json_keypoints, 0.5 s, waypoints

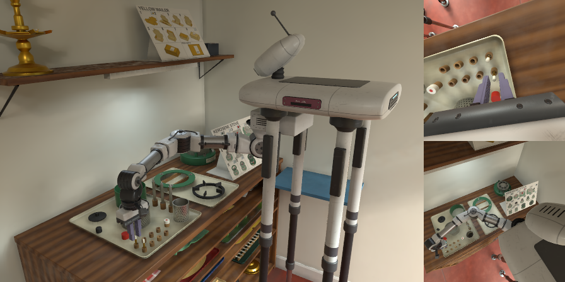R 438 588 919, 0 0 -100, 1 100 0, 20. Base. Camera -401 1225 1613, 57 -76 -31, -80 -59 -2
{"arm": {"points": [437.7, 588.0, 1038.7, 437.7, 567.8, 918.7, 438.0, 607.9, 918.7]}, "base": [0.0, 0.0, 0.000]}

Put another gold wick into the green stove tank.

{"arm": {"points": [437.7, 587.7, 1038.7, 437.8, 577.7, 918.7, 438.0, 597.8, 918.7]}, "base": [-0.2, 0.1, 0.000]}
